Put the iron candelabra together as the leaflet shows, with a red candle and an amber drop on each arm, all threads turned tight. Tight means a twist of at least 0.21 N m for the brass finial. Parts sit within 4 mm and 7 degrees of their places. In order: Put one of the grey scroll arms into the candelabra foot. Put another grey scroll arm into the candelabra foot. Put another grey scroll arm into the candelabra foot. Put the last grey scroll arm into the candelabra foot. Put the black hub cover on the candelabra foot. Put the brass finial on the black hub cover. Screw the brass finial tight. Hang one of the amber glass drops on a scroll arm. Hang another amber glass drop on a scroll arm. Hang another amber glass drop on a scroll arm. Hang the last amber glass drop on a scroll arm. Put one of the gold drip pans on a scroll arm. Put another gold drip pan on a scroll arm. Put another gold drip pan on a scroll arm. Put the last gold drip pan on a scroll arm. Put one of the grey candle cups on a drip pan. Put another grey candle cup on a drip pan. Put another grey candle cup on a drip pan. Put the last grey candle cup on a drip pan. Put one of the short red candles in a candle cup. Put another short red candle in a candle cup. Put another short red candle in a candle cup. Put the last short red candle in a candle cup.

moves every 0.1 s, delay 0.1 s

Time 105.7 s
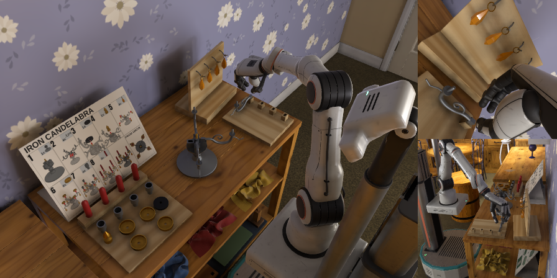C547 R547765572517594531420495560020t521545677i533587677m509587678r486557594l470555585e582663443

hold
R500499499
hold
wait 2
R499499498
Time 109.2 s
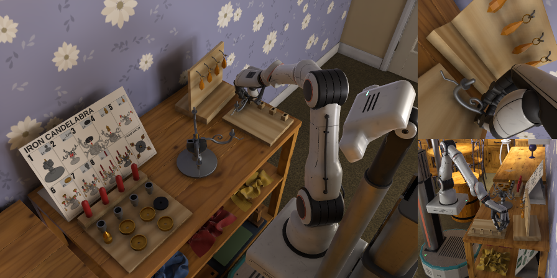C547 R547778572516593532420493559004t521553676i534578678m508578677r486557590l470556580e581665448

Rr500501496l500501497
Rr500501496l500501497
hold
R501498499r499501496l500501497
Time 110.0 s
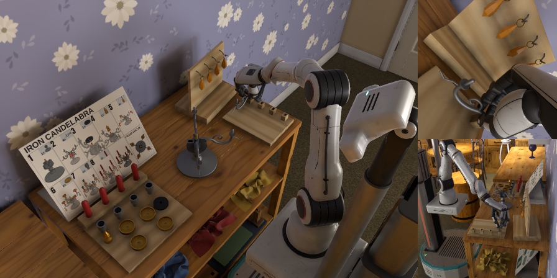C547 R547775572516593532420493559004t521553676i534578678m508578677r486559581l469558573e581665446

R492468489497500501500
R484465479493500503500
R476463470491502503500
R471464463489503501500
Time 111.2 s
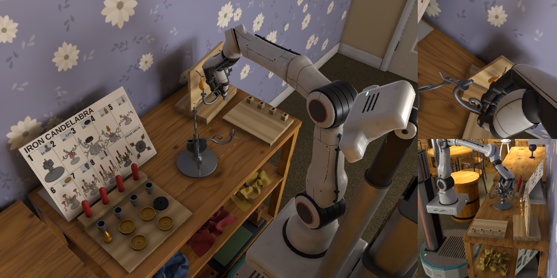C547 R514737530524597497439518578004t521553676i534578678m508578677r486560580l469559572e579658424

R472488464501512494500
R472491464502513495500
R473493464504513496500
R474495465506512496500
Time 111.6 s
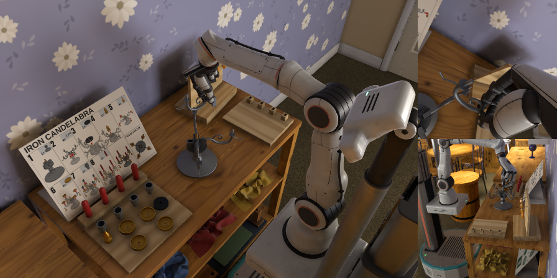C547 R502732515531595495457518589004t521553676i534578678m508578677r486560580l469559572e576658420

R474499465507512498500
R474503465508512500500
R475510463509512501500
R476517465510512502500
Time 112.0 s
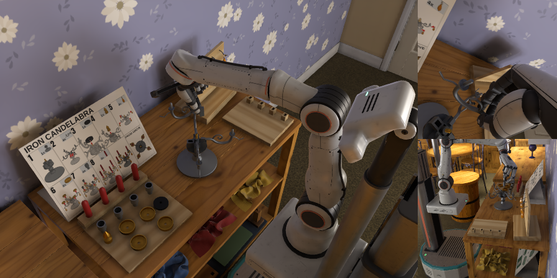C547 R490732500532595502475506597004t521553676i534578678m508578677r486560580l469559572e573658418

R481528471509510503500
R486535478507507504500
R493533487
R498523495500501501500
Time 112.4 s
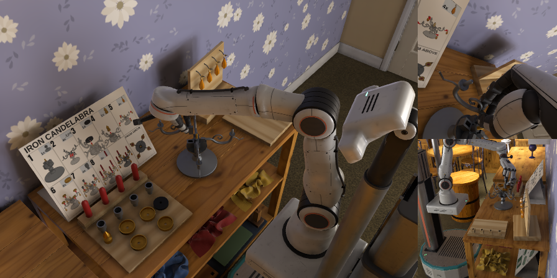C547 R483743490529595511488493599004t521553676i534578678m508578677r486560580l469559572e568659417

R500511499
hold
hold
hold
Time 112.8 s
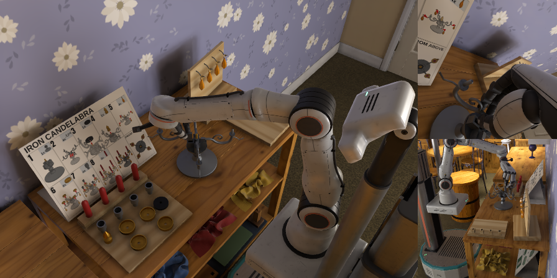C547 R482749489529595511489492599004t521553676i534578678m508578677r486560580l469559572e565659417

hold
hold
R502499501
hold
R502498501
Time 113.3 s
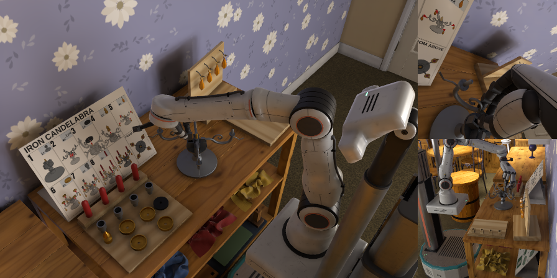C547 R482749489529595510489493599004t521553676i534578678m508578677r486560580l469559572e566659417

hold
hold
hold
R501500500499500500500
R501502501497500500500
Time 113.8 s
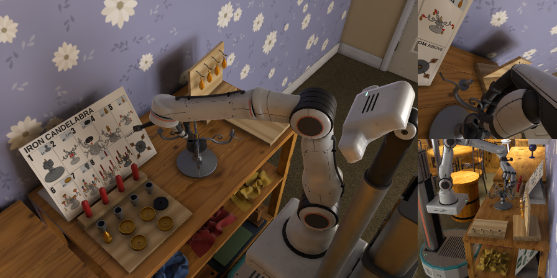C547 R482749489529595510489493599004t521553676i534578678m508578677r486560580l469559572e566659417

R501503501496501499500
R501503501497501500500
R500502501498500500500
R501502500
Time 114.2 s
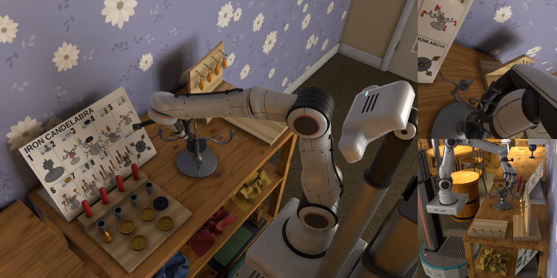C547 R482751489530595505489498599004t521553676i534578678m508578677r486560580l469559572e564660418

R501502499
R501503499
R501504500
R501504500
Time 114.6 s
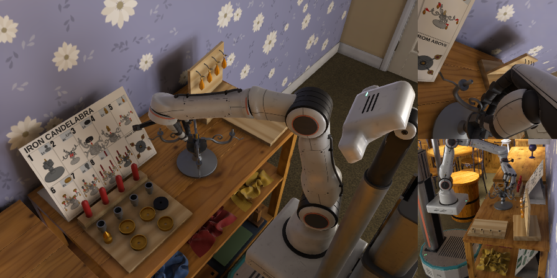C547 R482753489530595505489498599004t521553676i534578678m508578677r486560580l469559572e564660418

R501504500
R501504500
R501504500
R501504500
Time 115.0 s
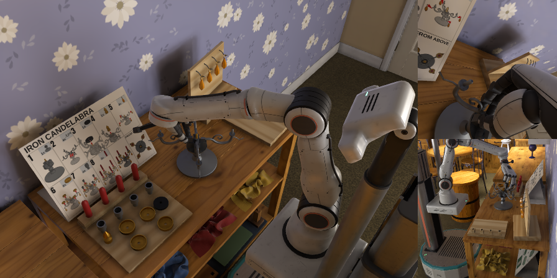C547 R482755489530595505489498599004t521553676i534578678m508578677r486560580l469559572e563660419

R501504500
R502503500
R502502500
Rt502530488r499501499
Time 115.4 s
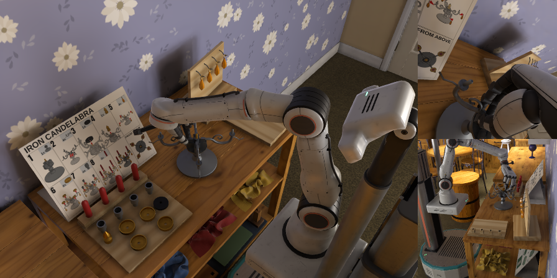C547 R482757489530595505489498599004t521553676i534578678m508578677r486560580l469559572e563660419

hold
R501499500
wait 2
Rt501516495i498493497m500493497
Rt501500500i500499500m500499500
Rt500499500i500501500m500501500
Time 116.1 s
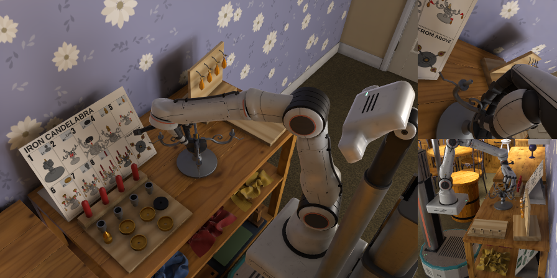C547 R482757489530595505489498599004t521553676i533578678m508578677r485561579l469559572e562660419

Rt500499500i500502500m500502500
Rt499499500i500502500m500502500
Rt500498500i500503500m500503500
Rt500495500i500506500m500506500r500498505l501498505
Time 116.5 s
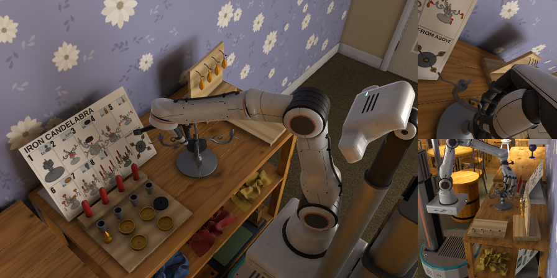C547 R482757489530595505489498599009t521550677i533581678m509580677r485561579l469559572e562660419

Rt500496500l500498504
Rr501496506l501497508
Rm500502501r500499507l501499504
R501496500r500499506
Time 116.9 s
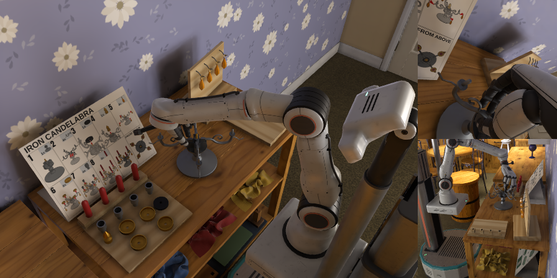C547 R482757489530595505489498599019t521546677i533587678m509586677r486558585l469557577e563660419

R501489500r500501505l501500502
R501485500r500500503l500500502
R501485500r500500503l500500502
R501489500l500500503
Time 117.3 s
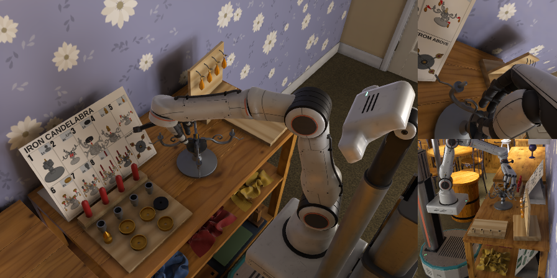C547 R482754489530595505489498599020t521546677i534587678m509587678r486557592l469556581e564660419

R501494500
hold
Rl501499501
hold
Rt500498500i500504501m500499499
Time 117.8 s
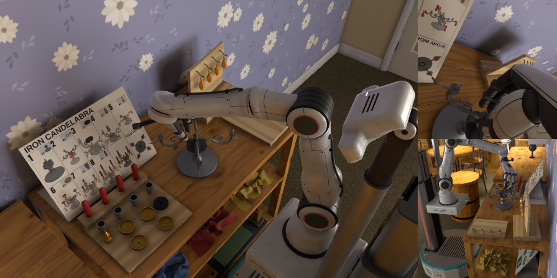C547 R482751489530595505489498599020t521546677i534587678m509587678r486557594l470555585e564660418

Rt500486503i499518504m499490492
Rt500465504i498540504m499474465
Rt500452500i495548499m500476444
Rt501459496i491539494m501490446
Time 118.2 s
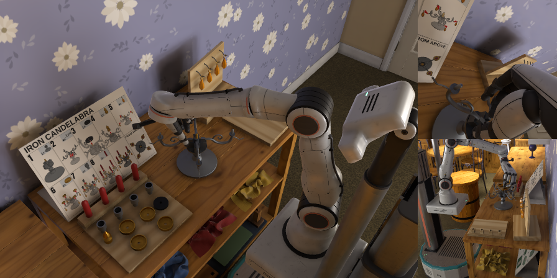C547 R482751489530595505489498599051t521520681i532619683m507565652r486557594l470555585e564660418

Rt501473494i492520494m501500471
Rt500487497i494508497m501500490
Rm501501494
hold
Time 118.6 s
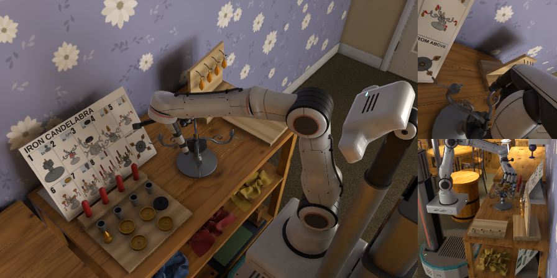C547 R482751489530595505489498599097t521484675i522646677m509560610r486557594l470555585e564660418

Rm500501497
R501498500t500508502i499497501
R501490499500501500500t500513502i499492502
R500481497498504501500t500515501i500488502
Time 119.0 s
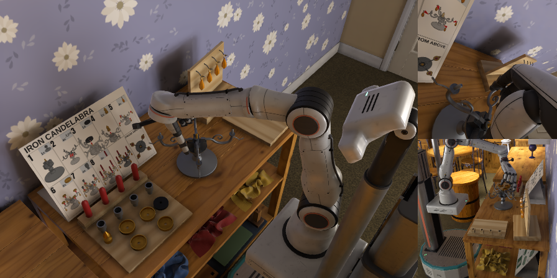C547 R482751489530595505489498599098t521486676i522648676m509562605r486557594l470555585e564660418

R498476492495512502500t500511500i500489501
R496477487492520503500t500509500i500490500
R493485481491525504500t500511500i500490500
R493493478491528505500t500511500i500490500
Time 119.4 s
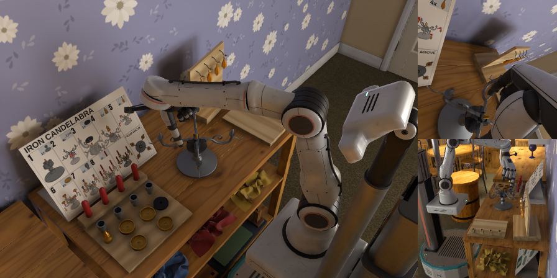C547 R480742485527596494507504600073t521503677i521632679m509562605r486557594l470555585e562661419

R493501476493530505500t500510500i500491500
R494505475495530506500t500509500i500491500
R494509474497530506500t500508496i500490499
R494511473499530505500t500508492i500490493
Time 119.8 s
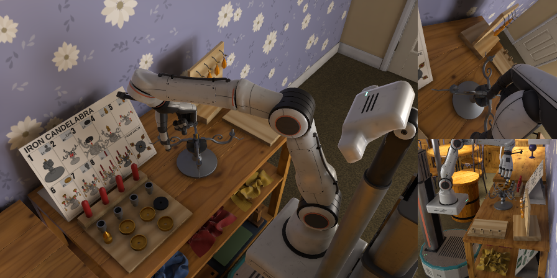C547 R476741474511597477547516587053t521516677i521620679m509562605r486557594l470555585e555663422

R493514472501530503500t501509484i501489484
R493516472503530502500t501507486i501492484
R493519472504529501500i500497491
R493522472504529500500t500505494i501495493
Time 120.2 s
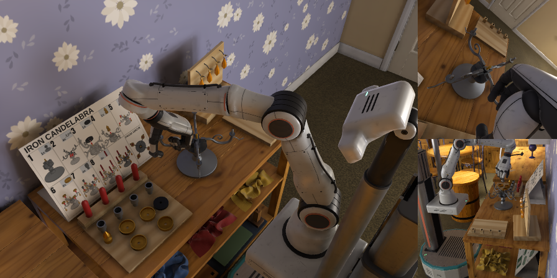C547 R471749461492598480583517553032t523529660i522603661m509562605r486557594l470555585e550665421

R492524471504529498500t500501497i500499497
R491527471505529496500i500500499
R490532472505528493500t501498500
R490536474504527492500t500499500
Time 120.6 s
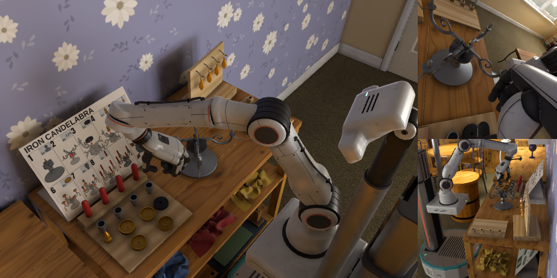C547 R466760449491599494599510514030t523531657i523602658m509562605r486557594l470555585e541670421

R491541479503523492500
R493541483501517493500t500501500
R497533490500510496500
R500523496499505498500
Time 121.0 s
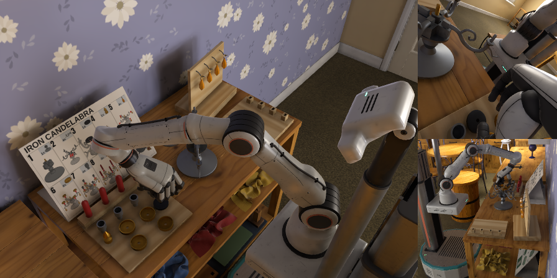C547 R463775441501600500599499485030t523530657i523602658m509562605r486557594l470555585e526682422

R501511500
R501503501
hold
hold
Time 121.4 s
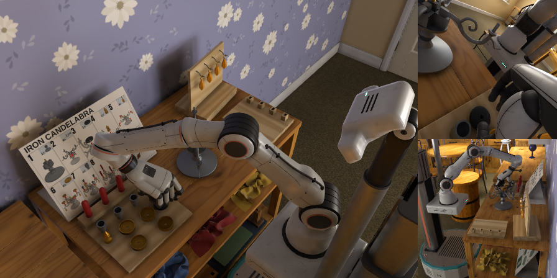C547 R463782440504600499598496480030t523531657i523602658m509562605r486557594l470555585e523685423

R500508500500500501500
R500516500
R501518500500499501500
R501514501
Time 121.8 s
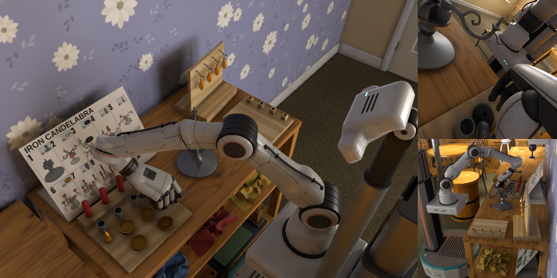C547 R463786440503600499598497480030t523531657i523602658m509562605r486557594l470555585e522686423

R501507500
hold
R502499500
Rt500503498i500497498
